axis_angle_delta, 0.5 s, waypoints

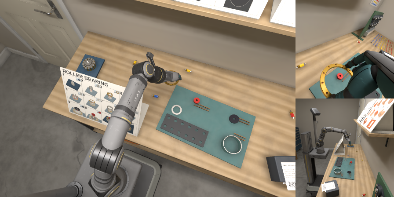R 573 -99 1117, 33 8 -94, 24 -97 0, 49, tips 14 -2 105, 13 81 106, 5 38 52. Base. Camera 183 -184 1871, 32 18 -93, 38 -93 -5

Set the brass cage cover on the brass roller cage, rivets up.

position: 0.0 -0.1 0.0; gripper: 3.4; thumb: 0.0 1.2 0.1; index: 0.0 -1.3 0.2; middle: 0.0 0.0 0.0
base: 0.1 4.4 0.1
